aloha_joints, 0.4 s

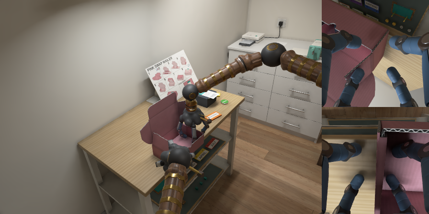R joints 24 99 -116 79 103 -69 6, 781 -127 822, 0 -4 -100, 71 70 -3, 70, tips 0 -46 179, 46 7 179, -1 44 178, -46 0 179. L joints 64 75 -96 124 58 -51 30, 693 137 895, 51 -47 -72, -60 40 -69, 74, tips 0 46 179, 46 0 179, -3 -48 179, -45 0 179. Torso joints 230. Base. Camera 172 698 1683, 60 -59 -54, -74 -67 -10
[1.110, 1.311, -1.681, 2.161, 1.011, -0.899, 0.517, 0.38, 0.000, 0.046, 0.179, 0.046, 0.000, 0.179, -0.003, -0.048, 0.179, -0.045, 0.000, 0.179, 0.414, 1.723, -2.019, 1.374, 1.800, -1.201, 0.108, 0.36, 0.000, -0.046, 0.179, 0.046, 0.007, 0.179, -0.001, 0.044, 0.178, -0.046, 0.000, 0.179, 0.230, 0.000, 0.000, 0.000]

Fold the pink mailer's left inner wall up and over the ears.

[1.071, 1.346, -1.673, 2.098, 1.152, -0.887, 0.430, 0.38, 0.000, 0.046, 0.179, 0.046, 0.000, 0.179, 0.002, -0.047, 0.179, -0.046, 0.000, 0.179, 0.391, 1.712, -2.052, 1.369, 1.770, -1.199, 0.127, 0.44, 0.000, -0.045, 0.179, 0.055, -0.005, 0.183, 0.003, 0.059, 0.183, -0.046, 0.000, 0.179, 0.229, 0.000, 0.000, 0.000]
